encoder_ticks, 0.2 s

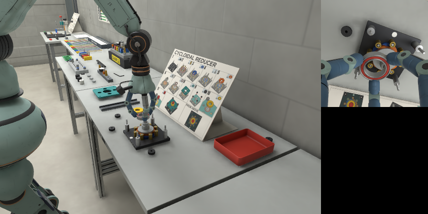R joints 43 35 107 4 34 -110, 348 -338 922, 0 -2 -100, 45 89 -2, 40, tips 0 -27 146, 25 14 146, -26 14 146. Torso joints 318. Base. Camera -131 -946 1305, 62 67 -42, 73 -68 0
2541,2449,3268,2092,2434,798,40,0,-27,146,25,14,146,-26,14,146,318,0,0,2048

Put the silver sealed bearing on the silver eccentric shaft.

2493,2459,3254,2094,2438,881,25,0,-13,140,4,4,137,-6,5,137,318,0,0,2048
